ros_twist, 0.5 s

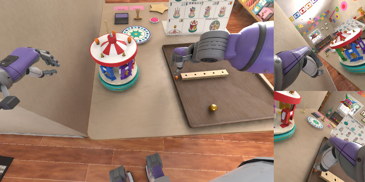R 462 -302 810, 1 0 -100, 98 -19 0, 19, tips 15 23 125, 15 71 126, 6 43 74, -10 40 66. L 526 175 908, 43 -24 -87, -76 42 -50, 10, tips 15 -34 125, 21 -60 126, 4 -59 125, -12 -60 122. Base. Head -18 59. Camera 174 -21 1206, 48 -16 -86, -31 -95 0

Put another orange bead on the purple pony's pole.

right_twist: {linear: {x: -0.025, y: -0.041, z: -0.061}, angular: {x: -0.01, y: 0.00, z: -0.12}}
right_gripper: {position: 0.019}
right_thumb: {thumb_x: 0.000, thumb_y: 0.000, thumb_z: 0.000}
right_index: {index_x: 0.000, index_y: 0.000, index_z: 0.000}
right_middle: {middle_x: 0.000, middle_y: 0.000, middle_z: 0.000}
right_ring: {ring_x: 0.000, ring_y: 0.000, ring_z: 0.000}
left_twist: {linear: {x: 0.000, y: 0.000, z: 0.000}, angular: {x: 0.00, y: 0.00, z: 0.00}}
left_gripper: {position: 0.010}
left_thumb: {thumb_x: 0.000, thumb_y: 0.000, thumb_z: 0.000}
left_index: {index_x: 0.000, index_y: 0.000, index_z: 0.000}
left_middle: {middle_x: 0.000, middle_y: 0.000, middle_z: 0.000}
left_ring: {ring_x: 0.000, ring_y: 0.000, ring_z: 0.000}
cmd_vel: {linear: {x: 0.000, y: 0.000}, angular: {z: 0.000}}
head: {pan: 0.00, tilt: 0.00}
